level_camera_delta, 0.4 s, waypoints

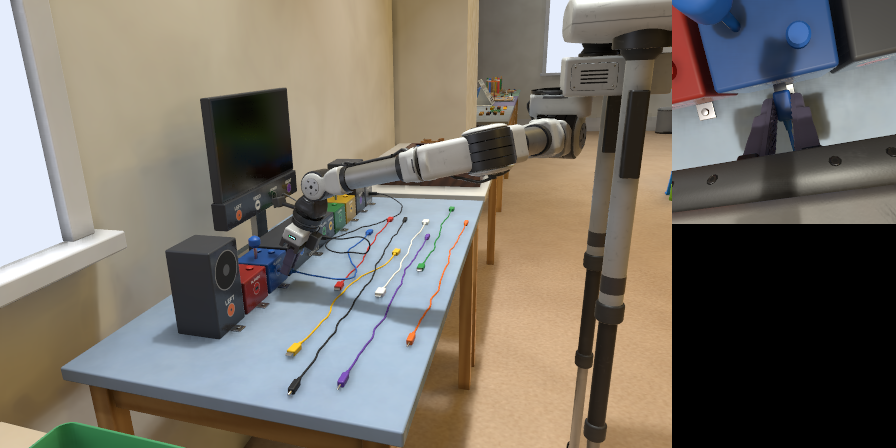R -138 449 1145, -40 90 15, 34 0 94, 16. Base. Camera 500, -2 29 96, 100 6 0

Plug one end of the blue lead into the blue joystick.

R483500506501500503484 B500500500
